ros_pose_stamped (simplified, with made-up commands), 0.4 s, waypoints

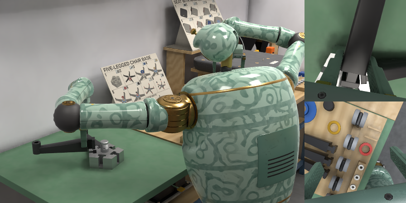R 477 -329 274, 18 -15 -97, -64 -77 0, 110. L 496 377 91, 1 -1 -100, 91 -42 1, 39. Base. Camera -883 977 758, 79 -52 -32, -55 -83 0
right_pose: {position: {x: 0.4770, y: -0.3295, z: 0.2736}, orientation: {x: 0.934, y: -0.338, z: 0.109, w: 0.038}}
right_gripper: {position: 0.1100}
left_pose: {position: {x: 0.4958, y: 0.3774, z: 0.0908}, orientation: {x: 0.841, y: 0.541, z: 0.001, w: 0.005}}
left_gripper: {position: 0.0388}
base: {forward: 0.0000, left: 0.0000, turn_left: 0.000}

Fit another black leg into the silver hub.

right_pose: {position: {x: 0.4770, y: -0.3299, z: 0.2734}, orientation: {x: 0.934, y: -0.338, z: 0.109, w: 0.038}}
left_pose: {position: {x: 0.4942, y: 0.3769, z: 0.0844}, orientation: {x: 0.839, y: 0.544, z: 0.007, w: -0.003}}
left_gripper: {position: 0.0289}
base: {forward: 0.0000, left: 0.0001, turn_left: 0.000}
